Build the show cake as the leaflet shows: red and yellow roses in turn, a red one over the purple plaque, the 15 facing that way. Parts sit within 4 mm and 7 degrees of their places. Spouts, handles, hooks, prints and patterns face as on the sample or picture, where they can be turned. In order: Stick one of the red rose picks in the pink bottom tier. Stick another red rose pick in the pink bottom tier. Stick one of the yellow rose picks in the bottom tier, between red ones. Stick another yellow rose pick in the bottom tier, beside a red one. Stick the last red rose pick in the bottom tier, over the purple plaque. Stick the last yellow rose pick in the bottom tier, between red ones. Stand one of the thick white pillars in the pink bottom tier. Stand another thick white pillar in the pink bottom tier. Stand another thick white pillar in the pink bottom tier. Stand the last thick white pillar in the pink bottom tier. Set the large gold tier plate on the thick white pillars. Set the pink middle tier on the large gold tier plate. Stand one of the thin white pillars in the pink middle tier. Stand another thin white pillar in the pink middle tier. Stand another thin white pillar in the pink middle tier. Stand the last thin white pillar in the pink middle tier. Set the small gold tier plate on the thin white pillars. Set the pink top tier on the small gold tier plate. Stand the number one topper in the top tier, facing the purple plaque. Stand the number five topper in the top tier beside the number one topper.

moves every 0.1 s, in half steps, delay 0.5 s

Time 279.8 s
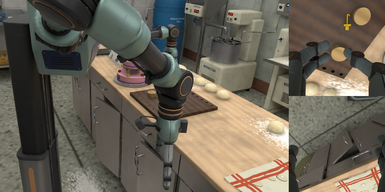C524 R520619399500600500499500600126t500425646i512574647m488574647e473511359 L543639641500600500422500562022t500520646i512481647m488481647e471584612

L493536500
L496518499
hold
hold
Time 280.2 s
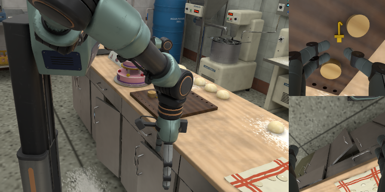C524 R520619399500600500499500600126t500425646i512574647m488574647e473511359 L536658642500600500422500562022t500520646i512481647m488481647e463588612

hold
hold
L498498499
L501498498
